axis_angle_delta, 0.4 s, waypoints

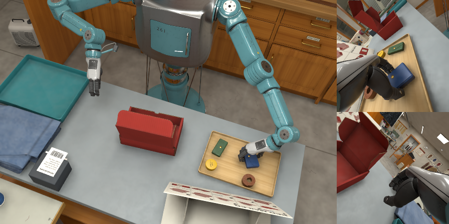R 533 -196 201, 20 5 -98, 95 24 21, 30, tips 15 24 125, 21 70 125, 4 70 126. L 531 498 19, 0 0 -100, -42 91 0, 54, tips 15 -11 124, 21 -81 125, 4 -80 125. Base. Camera 1305 332 1337, -55 -15 -82, -31 95 3

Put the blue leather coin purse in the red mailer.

right position: 0.0 0.0 0.0; gripper: 3.1; thumb: 0.0 0.0 0.0; index: 0.0 0.0 0.0; middle: 0.0 0.0 0.0
left position: 0.1 0.0 1.3; rotation: -0.36 0.80 -0.48 0.2; gripper: 3.6; thumb: 0.1 -2.3 -0.3; index: -0.1 1.6 -0.2; middle: 0.0 0.9 -0.1
base: 0.0 0.0 0.0
